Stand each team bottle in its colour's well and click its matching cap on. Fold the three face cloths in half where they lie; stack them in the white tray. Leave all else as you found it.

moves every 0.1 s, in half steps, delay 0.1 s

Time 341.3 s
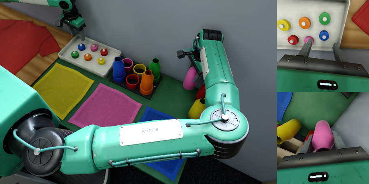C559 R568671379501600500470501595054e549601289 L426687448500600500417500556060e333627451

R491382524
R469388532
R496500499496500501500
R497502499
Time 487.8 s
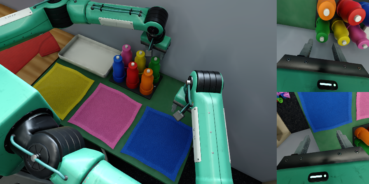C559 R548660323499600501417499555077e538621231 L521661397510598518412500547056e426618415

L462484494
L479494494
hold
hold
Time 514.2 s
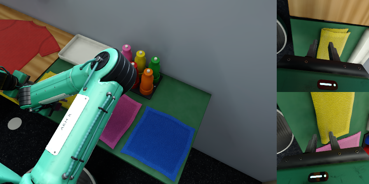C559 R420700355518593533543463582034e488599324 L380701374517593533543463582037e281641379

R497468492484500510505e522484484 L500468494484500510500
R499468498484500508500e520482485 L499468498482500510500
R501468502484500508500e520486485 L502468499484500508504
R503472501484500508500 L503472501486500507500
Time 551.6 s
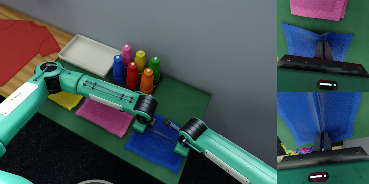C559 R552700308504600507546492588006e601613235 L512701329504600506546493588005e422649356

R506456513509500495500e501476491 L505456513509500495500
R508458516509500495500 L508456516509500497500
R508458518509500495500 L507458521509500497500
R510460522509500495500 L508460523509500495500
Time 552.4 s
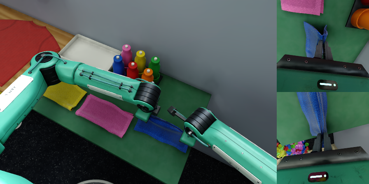C559 R557683317511597520546477586006e601605232 L517684339510598519545478586004e424638358

R506472517507500496500 L505472515508500497500
R504480511 L503480509506500498500
R503486508503500497500 L502488506504500499500
L499494504
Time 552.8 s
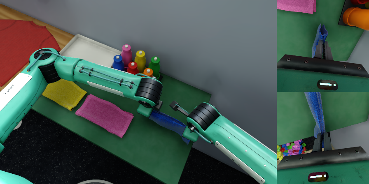C559 R558679320513597523545474585006e601604232 L519680341511597522545475586004e425635358

hold
hold
hold
hold
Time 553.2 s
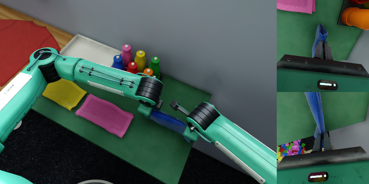C559 R558679320513597523545474585006e601604232 L519680341511597522545475586004e424635358

L497498499
hold
hold
hold
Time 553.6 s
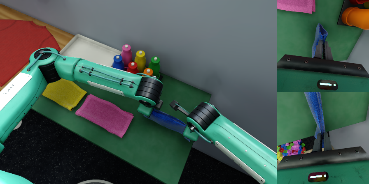C559 R558680320513597523545474585006e601604232 L519680341511597522545475586004e425635358

hold
hold
hold
hold
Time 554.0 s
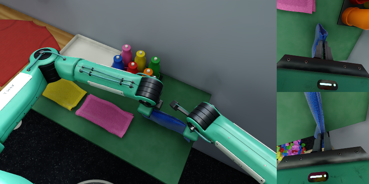C559 R558680320513597523545474585006e601604232 L519680341511597522545475586004e425635358

hold
hold
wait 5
R497498497 L495500498
R496500493e500498500 L494500494502500499500
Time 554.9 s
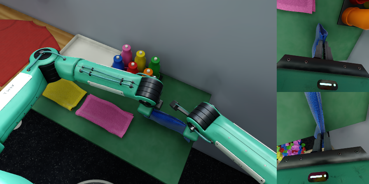C559 R558680320513597523545474585006e601604232 L519680341511597522545475586004e424635358

R493504492502500499500e500498500 L492502490503500497500
R490506491504500499500 L492504488
R489508487503500497500 L491506486504500499500
R490510484505500496500 L490510482506500498500
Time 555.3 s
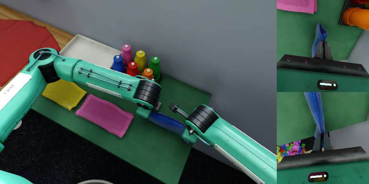C559 R557681318513596524545473585006e601604231 L517681339512596524545473585004e424636358

R487514481506500498500 L488514479505500496500
R487516479506500498500 L487516479505500496500e494504502
R487518479505500496500 L487518479506500498500
R487520479507500496500 L487518479508500497500
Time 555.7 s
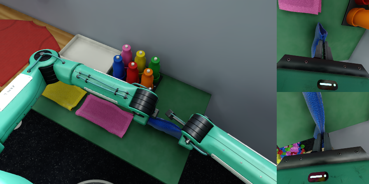C559 R554685314515595528544468584006e602606229 L515685334514595528544468584004e423637359

R487522479507500496500e502508499 L486522477507500496500
R488520477506500498500 L487522479505500496500
R486520477506500498500 L487522479505500496500
R488522479507500496500 L488524477507500496500
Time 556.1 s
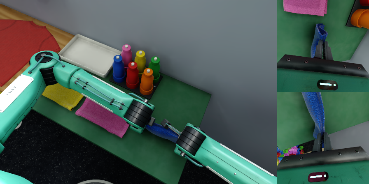C559 R552691309517593532544463582006e603609227 L512691330517593532543464582004e423640358

R487522479507500496500 L488522479507500496500
R487522479506500498500 L487522479506500498500
R487520479506500498500 L487522479506500498500
R487520479507500496500 L487522479507500496500
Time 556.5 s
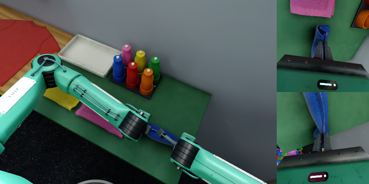C559 R550695305519591536543459581006e603613226 L510695325519591536543460581004e423644357

R488522479507500496500 L486522477507500496500
R488522479505500496500 L487522479507500496500
R488520479505500496500 L488522479506500498500
R487518479506500498500e499514503 L489520480506500498500
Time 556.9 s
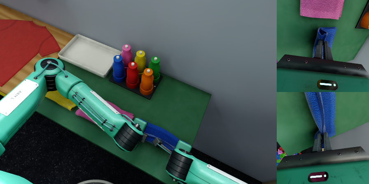C559 R547700300521589540541455579006e604618226 L508701321521589540541454579004e424648356

R490516482506500498500 L490516482505500496500
R491514486506500498500 L489514485505500496500
R492512488 L490512489
R492508490503500497500 L492510490504500499500
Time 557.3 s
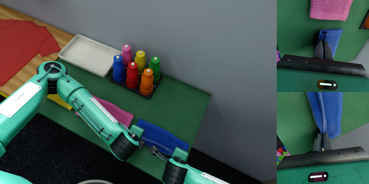C559 R545705297522587544541451577006e604621225 L506705317523587543541451577004e424650355

R495506491 L495506491
R496504495 L496504495
R497500497
hold
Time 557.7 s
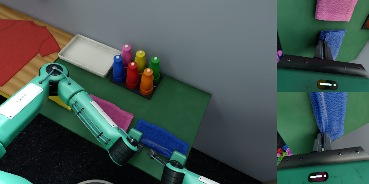C559 R545706295523587544540450577006e604622225 L506706316523587544541450576004e425651354

hold
R498498501500500500522 L497498499499500498524
hold
hold
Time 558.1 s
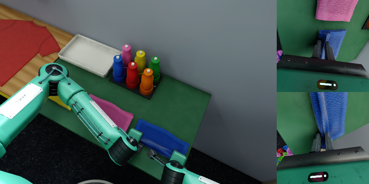C559 R545706296523587544540450577028e604622225 L505706316524587544540450577028e425652355

R497498499
hold
R496496495498500501500 L494496496499500503500
R493492492496500501504 L493492492497500503504
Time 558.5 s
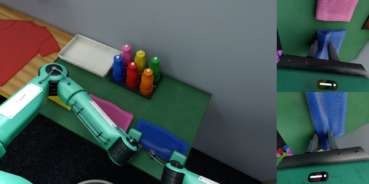C559 R545706295523587544540451577028e604622225 L505706315523587544541451577028e425651355

R491486486493500504500 L492486488492500503500
R490480482487500506505 L488482483487500506500
R488476483486500507500 L488476483486500507500
R489472487484500508500 L490472484484500508504
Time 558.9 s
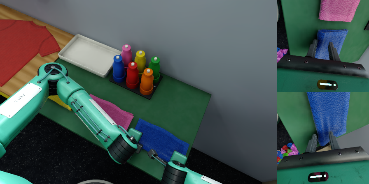C559 R543702292519591536543459581034e604618224 L503703312519591536542459581032e424651355

R494470489482500508500 L492470490482500510500
R496468495484500508505 L496468495484500510503
R497468499484500508500e498468501 L497468499484500508500
R499468503484500508500e497470503 L498470501484500508500
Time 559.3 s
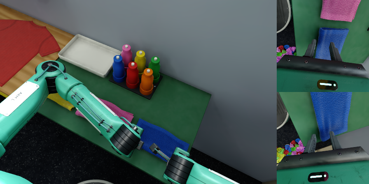C559 R542694291512597522545475586039e604612223 L503695311512597522545475586039e423648356

R499470504486500507500e497476503 L499472504486500507500
R501474504487500506505 L501476504487498506505
R501480502489500506500 L501480502489500506500
R498488501492500503500 L498486501493500504500
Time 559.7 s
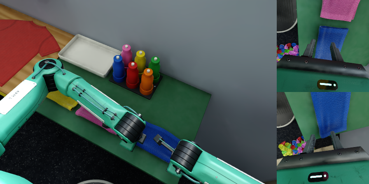C559 R543690292507599513546485587044e603607223 L503690312507599513546485588044e423647356

hold
R496496499500500500500
hold
hold
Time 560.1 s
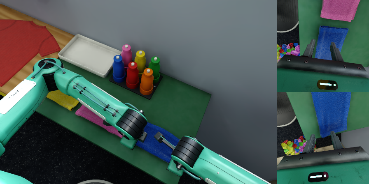C559 R542689292507599513546486588044e603607224 L503690312506599513546486588044e423646357

R500508500500500500497 L500506500500500500497
R502516499500500500493 L500516500500500500493
R504528501 L500528500
R504536501 L502536499
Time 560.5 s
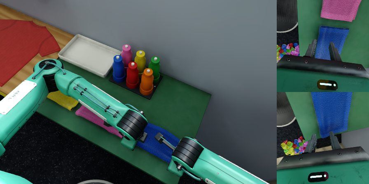C559 R543693292507599513546486587037e603609224 L504694312506599513546486588037e423648356

R503540501 L502540499
R502542499e498518513 L500540500
R502540499e498514513 L500540500499502498500
R500538500500500500497 L498538501499502498497
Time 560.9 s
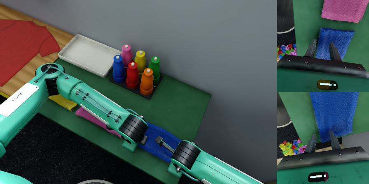C559 R545704292507599512546486588037e603613226 L504704312507599512546486588037e422653355

R497530499 L497530499
R497518499 L497520499
R497508499
hold
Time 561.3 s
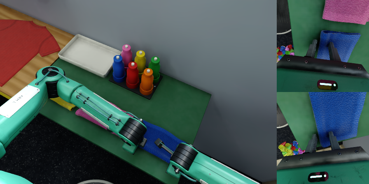C559 R545708292507599512546486588034e603616227 L504708312507599512546486587034e421656354

L497498499
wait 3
L497500499
R497502499 L497502499
R497504499 L498504501
L498504501
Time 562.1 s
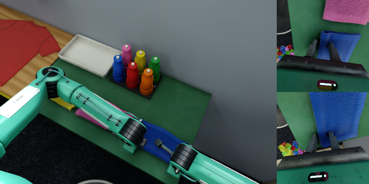C559 R545708292507599512546486588034e603616227 L504709312507599512546486587034e421656354

R498502501 L497502499
R498504501 L497502499
R497504499 L497504499
R497504499 L498504501
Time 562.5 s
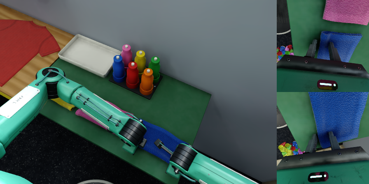C559 R545709292507599512546486588034e603617228 L504710312507599512546486587034e421657354

R497502499500500500494 L498504501500500500494
hold
R497502499498500501497
L497502499
